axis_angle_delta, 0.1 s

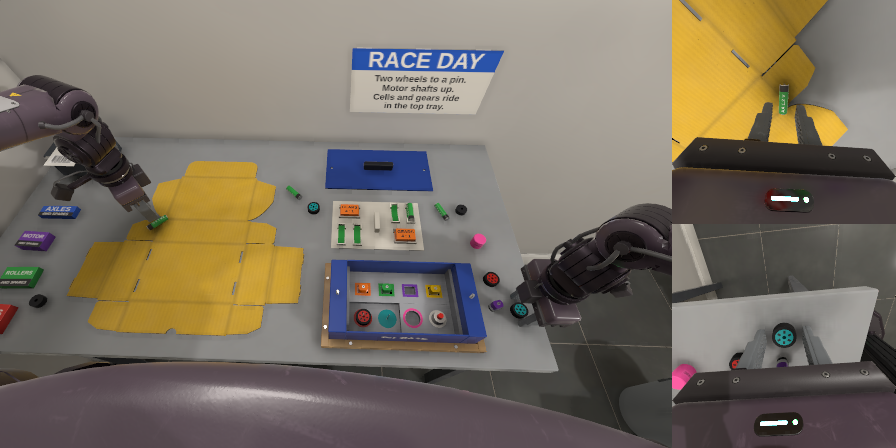R 365 -344 16, 0 0 -100, -100 -9 0, 46. L 480 490 60, 0 0 -100, 67 74 0, 29. Base. Head 7 57. Camera 124 9 640, 54 7 -84, 12 -99 0

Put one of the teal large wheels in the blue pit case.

right position: 0.0 0.0 0.0; gripper: 0.9
left position: 0.0 0.0 0.0
base: 0.0 0.0 0.0
